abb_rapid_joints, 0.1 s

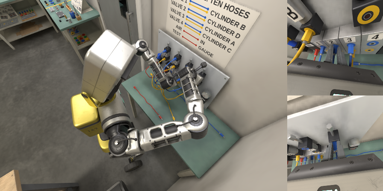R joints 104 14 -102 86 59 -59 -109, 605 23 309, 72 19 -67, 25 -97 -1, 13. L joints 92 21 -125 96 36 -89 -91, 556 201 147, 67 53 -52, 20 -80 -56, 13. Torso joints 463. Base. Camera 110 -379 986, 16 51 -84, 93 -37 -5
T_ROB_R: MoveAbsJ [103.7,14.4,-102.4,85.9,58.9,-58.5,-109.1], vmax, fine, tool0;
T_ROB_R: g_MoveTo 12.6;
T_ROB_L: MoveAbsJ [92.1,21.1,-124.7,95.8,36.4,-89.3,-90.7], vmax, fine, tool0;
T_ROB_L: g_MoveTo 12.8;
Set_torso [463.5];
Set_base [0.0,0.0,0.0];

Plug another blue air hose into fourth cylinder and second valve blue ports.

T_ROB_R: MoveAbsJ [103.7,14.5,-102.4,85.6,59.0,-58.7,-109.1], vmax, fine, tool0;
T_ROB_R: g_MoveTo 24.6;
T_ROB_L: MoveAbsJ [92.1,21.1,-124.7,95.7,36.4,-89.2,-90.8], vmax, fine, tool0;
T_ROB_L: g_MoveTo 24.8;
Set_base [-0.2,0.0,0.0];
